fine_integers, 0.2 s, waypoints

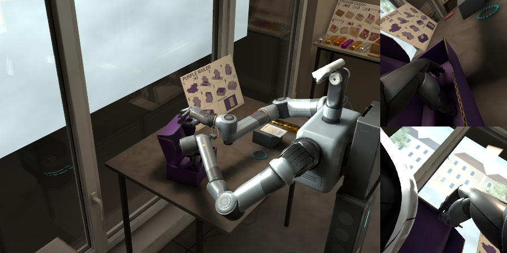R 657 139 233, 78 17 -61, 59 13 80, 0, tips 17 38 123, 24 53 125, 6 55 124, -13 53 120. L 578 136 17, 3 -2 -100, -43 90 -3, 93, tips 17 8 123, 29 -102 125, 6 -102 125, -17 -101 121. Camera -403 1477 1263, 51 -68 -53, -80 -60 0
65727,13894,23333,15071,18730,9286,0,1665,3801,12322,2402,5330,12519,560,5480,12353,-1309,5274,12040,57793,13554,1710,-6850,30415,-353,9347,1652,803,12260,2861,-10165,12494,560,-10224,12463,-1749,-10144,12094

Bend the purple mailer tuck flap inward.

66272,13955,21873,15321,19017,8925,0,2061,6756,10883,2192,3303,11565,560,4700,11992,-1309,4967,11914,57689,13840,-207,-6804,30692,-67,7875,1652,302,12360,2906,-10191,12499,560,-9780,12648,-1769,-10160,12091
